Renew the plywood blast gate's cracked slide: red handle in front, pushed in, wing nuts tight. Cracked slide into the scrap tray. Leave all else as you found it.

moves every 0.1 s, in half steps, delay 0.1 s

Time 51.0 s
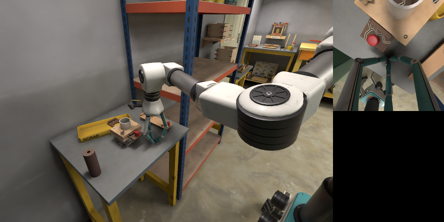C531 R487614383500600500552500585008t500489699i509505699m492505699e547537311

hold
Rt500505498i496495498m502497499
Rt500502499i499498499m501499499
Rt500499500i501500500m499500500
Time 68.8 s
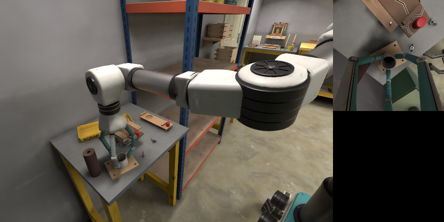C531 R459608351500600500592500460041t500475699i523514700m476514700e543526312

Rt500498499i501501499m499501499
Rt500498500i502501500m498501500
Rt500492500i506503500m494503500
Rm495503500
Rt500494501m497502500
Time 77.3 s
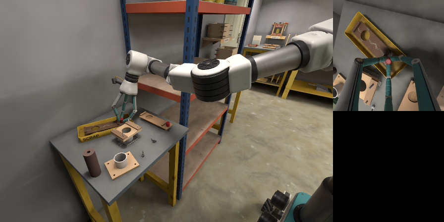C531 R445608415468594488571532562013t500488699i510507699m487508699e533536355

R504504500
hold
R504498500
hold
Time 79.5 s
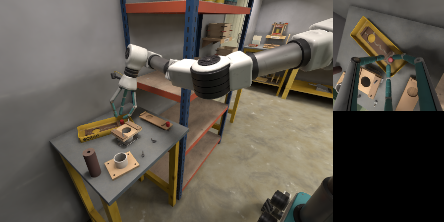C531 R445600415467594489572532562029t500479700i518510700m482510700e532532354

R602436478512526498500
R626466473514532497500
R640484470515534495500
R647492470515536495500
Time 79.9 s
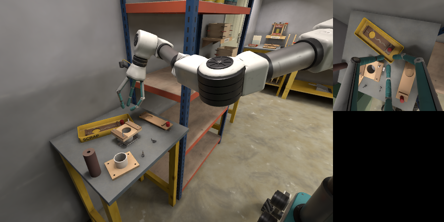C531 R458588413467594498579529554029t500479700i518510700m482511700e534531337

R647496470515538495500
R649500471517538496500
R647500470518538494500
R637508473515536495500
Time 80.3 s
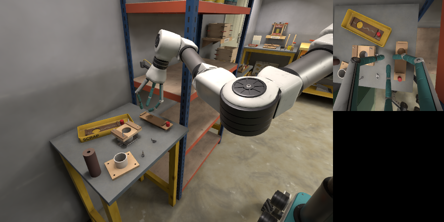C531 R481588409469594512588524540029t500479700i518510700m482511700e543538318

R618524478513530495500
R587538484510522496500
R553544492
R526536496
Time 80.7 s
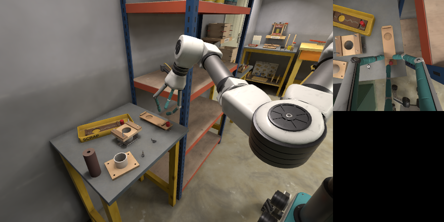C531 R501592406474593525595520525029t500479700i518510700m482511700e556546304

R512522498
R504510500500502500500
hold
R503498499
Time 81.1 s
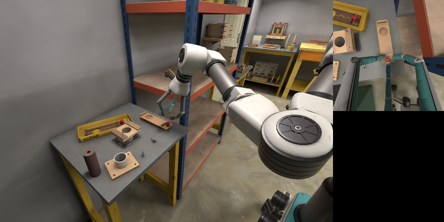C531 R503596406475593526595519523029t500479700i518510700m482511700e557548304

hold
hold
R503500499497508501500
R501506498496516505500
R501514498492530508500
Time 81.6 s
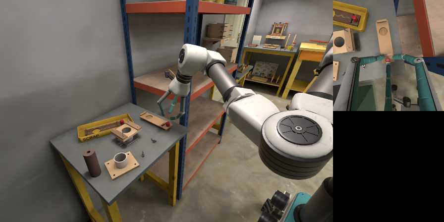C531 R503596405475593526596519522029t500479700i518510700m482511700e557547303

R501520498491540511500
R500522496488544512500
R500526496488542512500
R502530496492532510500
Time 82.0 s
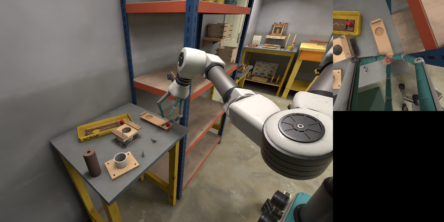C531 R503599405476593526597524503029t500479700i518510700m482511700e557546302

R503534499
R503534499498510504500
R504532500t500503500i496498500m503498500
R503520499t500505500i494497500m505497500
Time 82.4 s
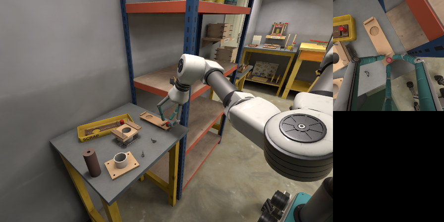C531 R503605405476593526595528489029t500479700i518510700m482510700e559547302

R503510499t500505500
Rt500505500i494497500m505497500
Rt500505500i495497500m505497500
Rt500501499i498499499m501500499
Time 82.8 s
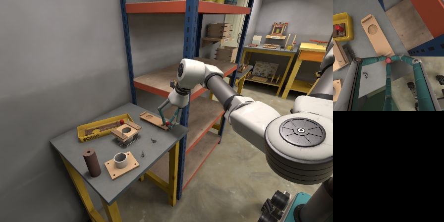C531 R503607405475593527595528488017t500485700i512507701m487507700e559548302

Rt500507497i491495496m508495496
Rt500513495i483490492m516491493
Rt500517494i478487490m521488491
hold
hold
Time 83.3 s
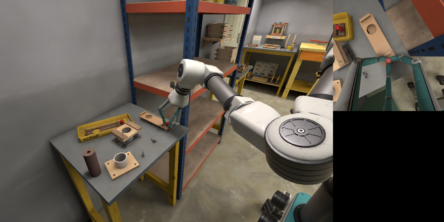C531 R503607405475593527595528488013t500486699i511506699m488507699e559548302

R502486501
R502472501
R502450501
R503428499
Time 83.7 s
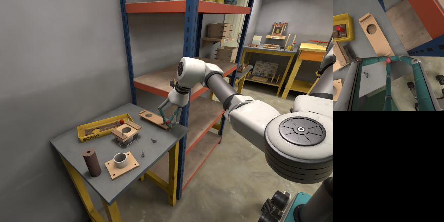C531 R503605405475593527595528488013t500486699i511506699m488507699e559547302

R503400499e470442498
R498382495
R475392472
R447418445501500503500
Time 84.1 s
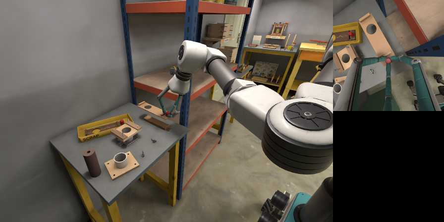C531 R502590404475593527595529488013t500486699i511506699m488507699e555540301

R422452422503500503500
R409476408505500504500
R402488403504500506500
R401494400506500507500
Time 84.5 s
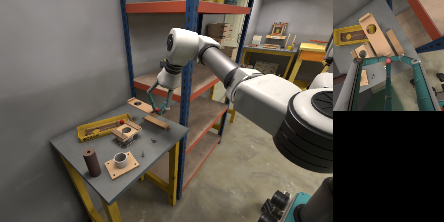C531 R490583393474592528595530489013t500486699i511506699m488507699e557533296

R407498407
R419504419504500506500
R442518441
R465532464
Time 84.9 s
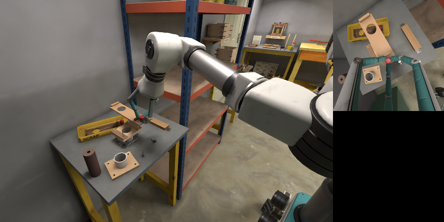C531 R474584378472591530594533489013t500486699i511506699m488507699e561533292

R484540482e505518504
R494538493e502516505
R501524498
R503512499
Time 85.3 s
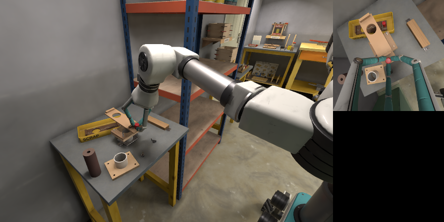C531 R472590376471591530594534489013t500486699i511506699m488507699e562535292

hold
hold
hold
R502500501499500497500
R502504501500502496500
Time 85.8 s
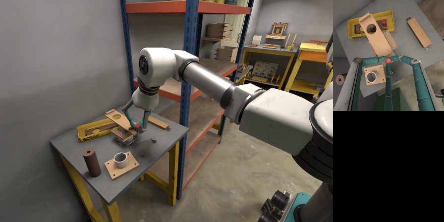C531 R472591376471591530594534489013t500486699i511506699m488507699e562535292

R503510499504502495500
R502516496510502496500
R502522494516502494500
R500524494518502492500
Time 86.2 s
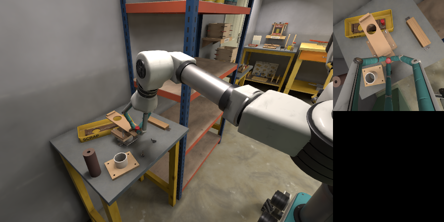C531 R472593376474590534595531490013t500486699i511506699m488507699e562537292

R500522496514502493500
R500520496510502496500
R500512496
R498506495500500500500
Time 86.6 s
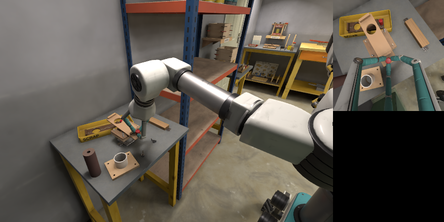C531 R472597375478589540595528490013t500486699i511506699m489507699e564540292

R501504498493500506500
R506502502487498510500
R508502508482498512500
R508500508480498511500i480486490
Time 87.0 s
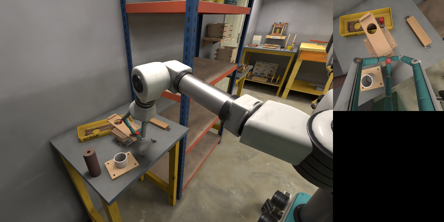C531 R472598375475590537595531490013t500486699i511507699m488507699e564540292

R503498508483498504500
R501494509484498496500
R497492507487498490500
R497490507488500486500
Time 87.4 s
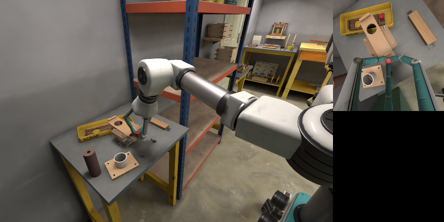C531 R471598376474593527595530488013t500486699i511506699m488507699e560538295

R500492504491500490500
R502492501494500493500
hold
R503496499
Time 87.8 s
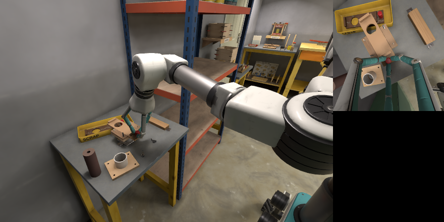C531 R471598376479595523596525486013t500486699i511506699m489507699e557535297

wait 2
Rt500508498i489493496m510494497
Rt500499500i500500501m500500501
Ri501500500m499500500
Rt500499500i501501500m499501500
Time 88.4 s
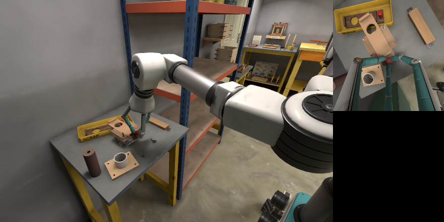C531 R471598376479595523596525486015t500486699i512506700m488507699e556535298

Rt500499500i501501499m499501499
Rt500498499i502501499m498501499
Rt500497499i502501499
Rt500498500i504502500m498501500
Rm498501501
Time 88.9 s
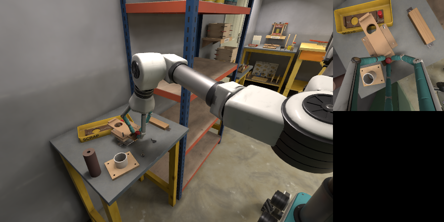C531 R471598376479595523596525486022t500482698i515508699m485508698e556535298

Rt500499501m498501501
R502488501
R502474501
R500452496498502499500t500494500i505503500m495503500
R496432488496504498500t500488500i510506500m490506500
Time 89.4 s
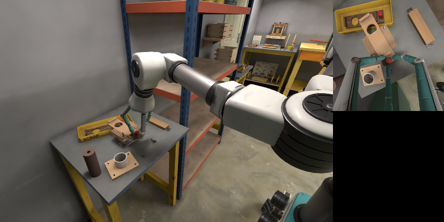C531 R471597376479595523596525486026t500480699i517510699m483509699e556534298

R482430466490510494500t500485500i513508500m487508500
R464450435480520485500
R446472410472528480500
R437490396467532475500
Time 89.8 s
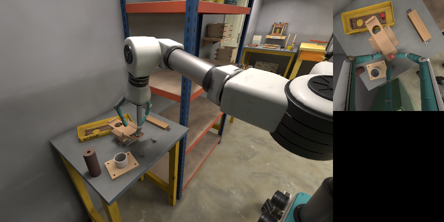C531 R469588371483597519596521481056t500465699i530517699m471517700e553527298

R441510402468530478500
R457534421473524482500
R474550448481516488500
R488548471
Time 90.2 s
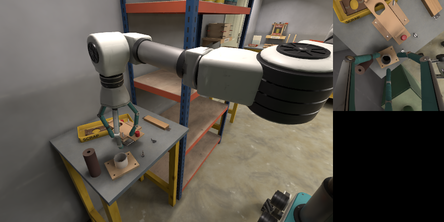C531 R460589355497600505593504463059t500464699i531518699m469518700e545519307

R497536486
R500520494
hold
hold
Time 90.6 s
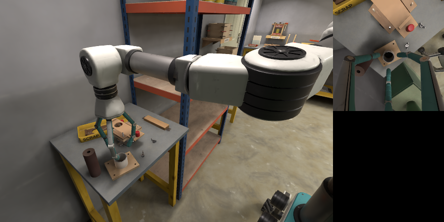C531 R459597351500600500592500460059t500464699i531518699m469518700e543521310

hold
hold
R504508500500502500500
R504518500
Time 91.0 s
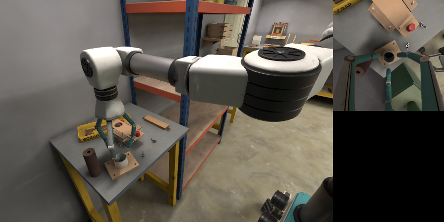C531 R459597351500600500592500460059t500464699i531518699m469518700e543521310

R505530498
R504534500499502502500
R505536498
R505536498
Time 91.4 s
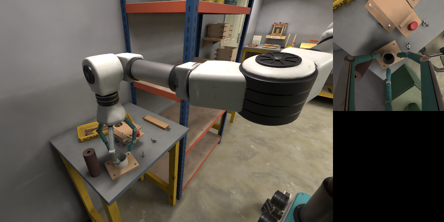C531 R459603351500600500591500459059t500464699i531518699m469518700e543524311

R504532500
R502526501
R502516501
hold
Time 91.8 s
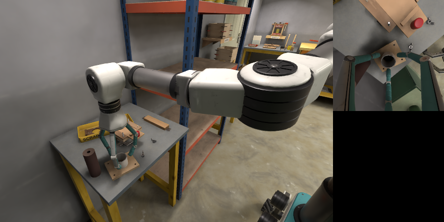C531 R459607351500600500591500459059t500464699i531518699m469518700e544526311

hold
Rt500503500i498499500m502498500
Rt500505500i496498500m504497500
Rm504497500
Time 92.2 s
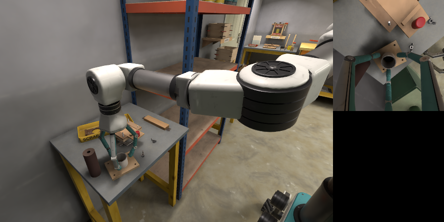C531 R459608351500600500591500458054t500467699i529517699m471516700e543526311

Rt500505500i496497500m505498500
Rt500505500i496497500m505498500
Rt500505500i496497500m505498500
Rt500505500i496498500m504497500
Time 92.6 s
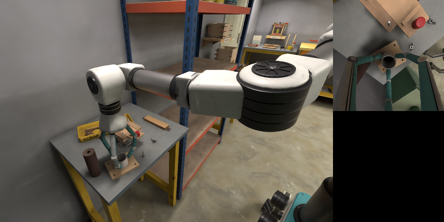C531 R459608351500600500591500458043t500473700i525514700m476514700e543526311

Rt500501500i499499500m502499500
Rt500507498i491495498m510494497
R504498500t500513496i483490495m518490494
Rt500517495i478488493m522487492
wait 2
R503486499
R503472499
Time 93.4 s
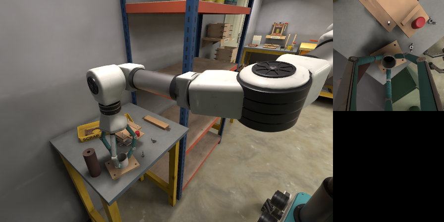C531 R459608351500600500591500458039t500475699i523513699m477513699e544526311

R503448499
R503426499
R504400502
R503386508
